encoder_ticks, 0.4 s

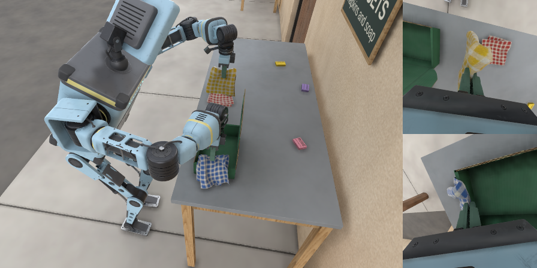R joints 121 22 -95 93 87 -100 71, 513 -120 104, 0 -26 -97, -1 97 -26, 3. L joints 131 51 -83 100 101 -105 50, 501 284 249, 0 0 -100, 1 100 0, 3. Torso joints 387. Base. Camera 601 -836 973, -13 69 -71, 98 18 0
3419,2295,967,3109,3039,912,2854,3,3535,2633,1109,3189,3195,849,2620,3,387,0,0,2048

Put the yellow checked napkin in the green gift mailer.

3425,2236,945,3066,3043,902,2869,5,3535,2633,1109,3188,3195,849,2620,2,387,0,0,2048
